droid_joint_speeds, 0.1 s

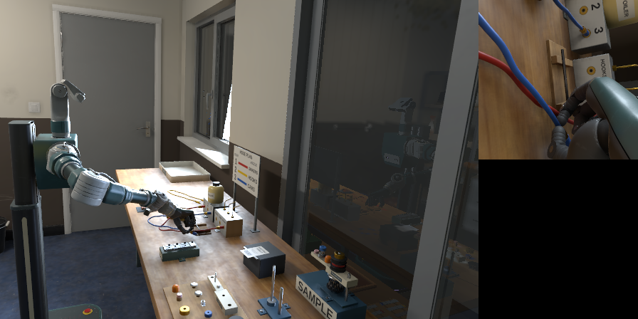R joints 79 75 -103 111 30 -33 21, 555 -316 18, 38 -37 -85, 76 64 6, 0, tips 18 42 106, 19 58 108, 7 44 63, -10 41 57, -22 41 52. Torso joints 629. Base. Camera 169 -1678 653, 40 90 -20, 92 -39 5

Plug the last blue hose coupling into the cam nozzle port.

[0.12, 0.08, 0.03, 0.21, -0.14, -0.19, -0.33, 1.00, 0.000, 0.010, -0.005, 0.000, -0.010, -0.005, 0.000, 0.012, 0.001, 0.000, 0.000, 0.000, 0.000, 0.000, 0.000, 0.000, 0.000, 0.000, 0.00]
